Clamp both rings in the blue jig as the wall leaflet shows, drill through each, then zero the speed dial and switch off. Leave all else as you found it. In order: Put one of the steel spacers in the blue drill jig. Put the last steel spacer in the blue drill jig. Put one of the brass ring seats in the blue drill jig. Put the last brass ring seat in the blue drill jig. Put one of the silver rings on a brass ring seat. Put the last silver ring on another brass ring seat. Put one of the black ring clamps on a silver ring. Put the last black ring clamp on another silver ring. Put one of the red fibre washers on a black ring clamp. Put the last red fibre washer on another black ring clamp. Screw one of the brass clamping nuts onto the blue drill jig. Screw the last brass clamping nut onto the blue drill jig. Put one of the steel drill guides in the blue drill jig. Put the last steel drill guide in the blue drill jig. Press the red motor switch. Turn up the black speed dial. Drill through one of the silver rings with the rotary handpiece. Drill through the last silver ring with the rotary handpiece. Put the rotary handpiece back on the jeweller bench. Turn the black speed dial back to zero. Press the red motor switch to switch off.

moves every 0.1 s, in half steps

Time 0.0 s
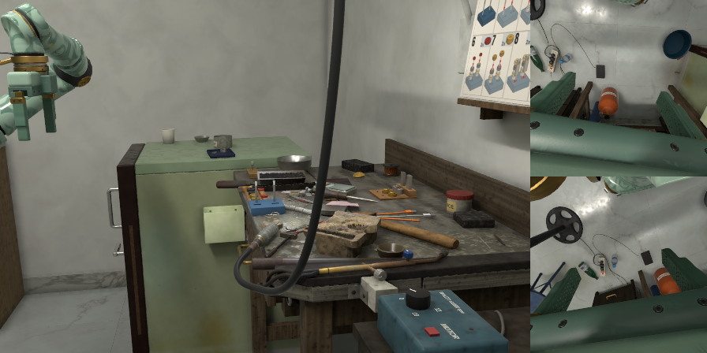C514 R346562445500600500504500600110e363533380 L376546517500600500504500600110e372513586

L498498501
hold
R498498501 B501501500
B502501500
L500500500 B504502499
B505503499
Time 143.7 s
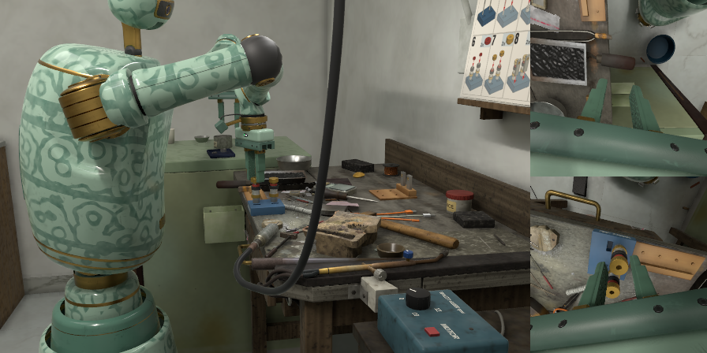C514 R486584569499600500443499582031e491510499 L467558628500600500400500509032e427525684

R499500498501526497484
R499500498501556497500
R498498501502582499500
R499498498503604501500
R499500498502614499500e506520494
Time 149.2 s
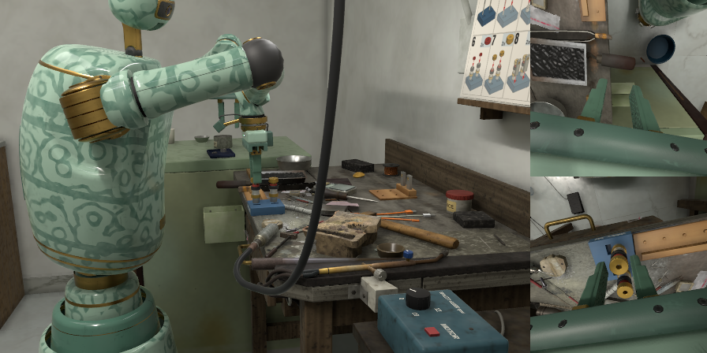C514 R486584569500600501472499596032e492512499 L467558628500600500400500509032e427526684

R498498501498432501500
R499500498498464501500
R499500498500488500500
hold
hold
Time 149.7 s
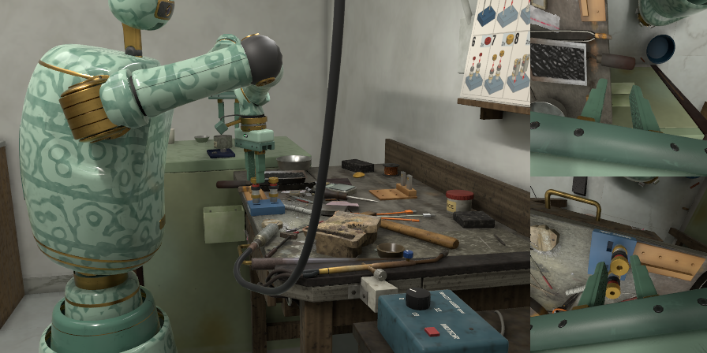C514 R486584568499600501443499582032e491510499 L467558628500600500400500509032e427526684

R500498500500528500483
R500498500500558500500
R500500500501584497500
R500500500501604497500
R500500500502612499500e505520496
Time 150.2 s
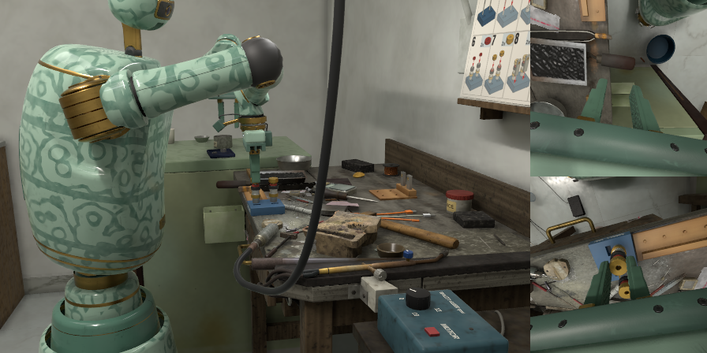C514 R485584569500600500499500600022e492512499 L467558628500600500400500509032e427526684

R500500500504614499504
R500500500504612499500
R500500500504614499500
R500500500504616499500
R500500500503614497500
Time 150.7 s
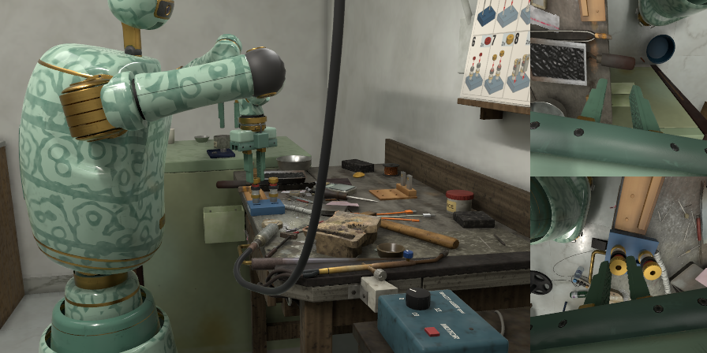C514 R485584568500600500588501547022e493517498 L467558628500600500400500509032e427525684

R501500502503612497500
R501500502503614497500e505526496
R501500502503614497500
R501500502504614499500
R501500502504614499500
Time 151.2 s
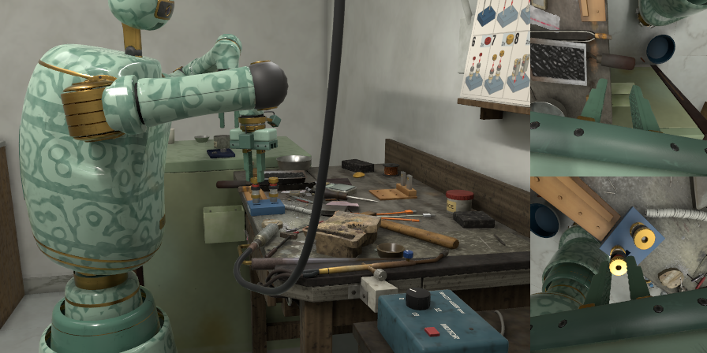C514 R486584568500600500583500444022e494523498 L467558628500600500400500509032e427526684

R498500501503614497500
R498500501501612497500
R498500501502612499500
R498500501502614499500e500536500
R498500501504614499500
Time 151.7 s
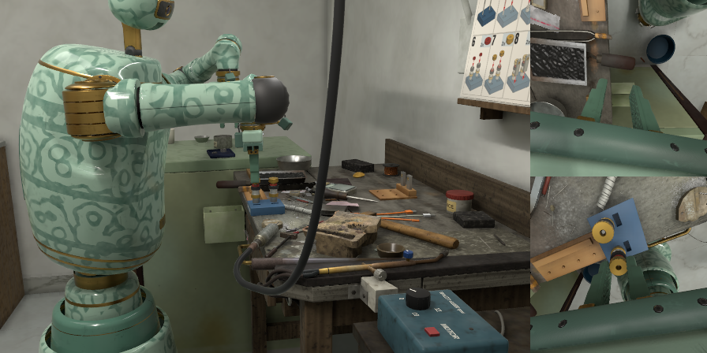C514 R486584568500600499488499401022e494530498 L467558628500600500400500509032e427525684

R498500501504612499500
R498500501504614499500
R496500501504614499500
R496500501504614499500
R496500501504614501500
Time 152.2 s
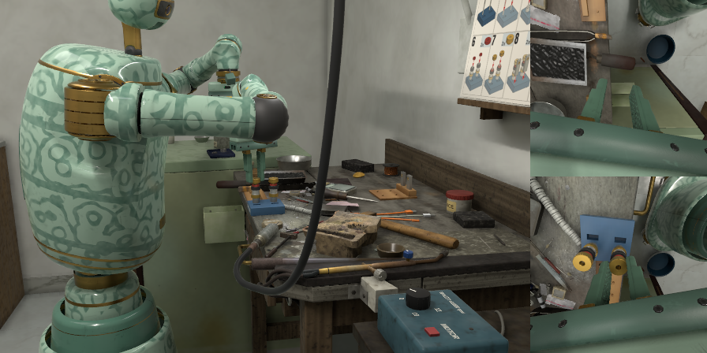C514 R486584568500600499407500464022e494539498 L467558628500600500400500509032e427525684

R496500501503610501500
R496500501502590499500e494536506
R496500501502564499500
R496500501503510501500
R496500501501458502510
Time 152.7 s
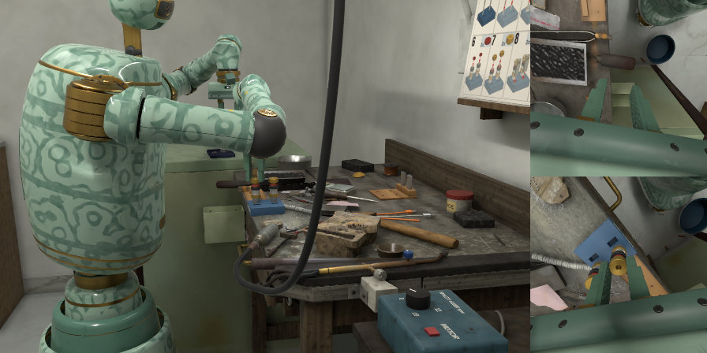C514 R486584568500600500404500528022e493545499 L467558628500600500400500509032e427525684

R496500501498418501500
R498498501498396501500
R499498498499388503500
R499500498499386503500
R500500500498386501500
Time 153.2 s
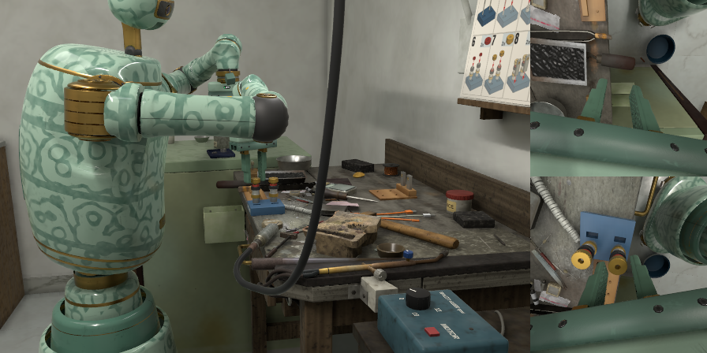C514 R485584569500600499421499439032e494537498 L467558628500600500400500509032e427525684

R500498500498386501500
R501498497498388501500e501474497
R501498497498388501500
R500498500499388503500
R500498500499386503500
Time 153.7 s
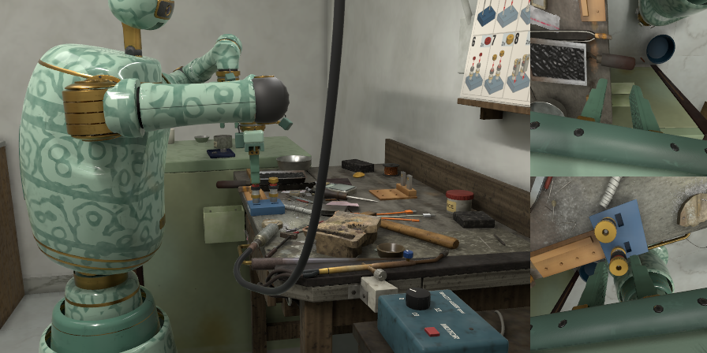C514 R486584568500600499517499401032e494528498 L467558628500600500400500509032e427525684

R500498500500386500500
R499500498500386500500
R499498498498386501500e498480501
R500498500498386501500
R500500500498386501500
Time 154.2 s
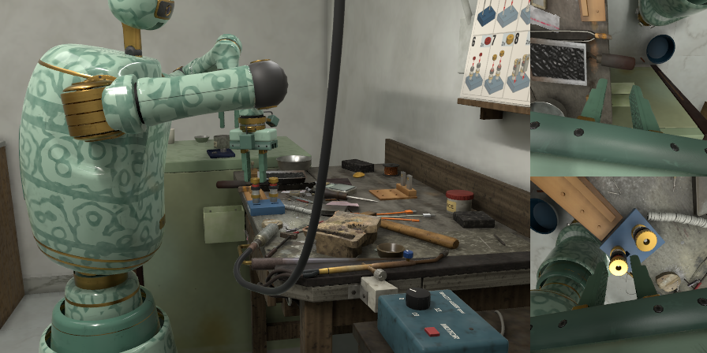C514 R486584569500600500595500469032e494521498 L467558628500600500400500509032e427526684

R500498500498386501500
R500498500498386501500
R500500500498386501500
R500498500498388501500e497488503
R499498498496388501500
